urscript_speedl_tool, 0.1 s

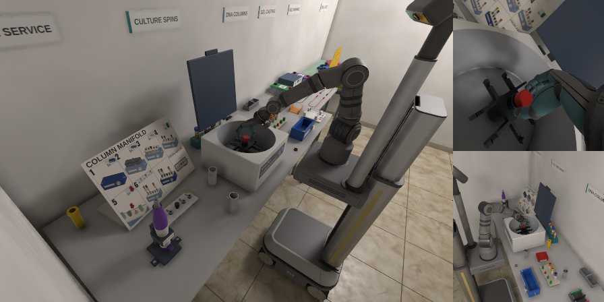R 126 594 902, 0 100 -2, -95 1 31, 44, tips 13 11 105, 17 67 106, 4 67 105. Base. Camera 1517, 3 60 80, 100 -5 0

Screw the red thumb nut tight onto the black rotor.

speedl(in_tool([0.003, -0.002, -0.003, 0.04, 0.00, -1.04]), a=5)
rq_move(116)
set_thumb([0.000, 0.000, 0.000])
set_index([0.000, 0.000, 0.000])
set_middle([0.000, 0.000, 0.000])
set_base([0.000, 0.000, 0.00])
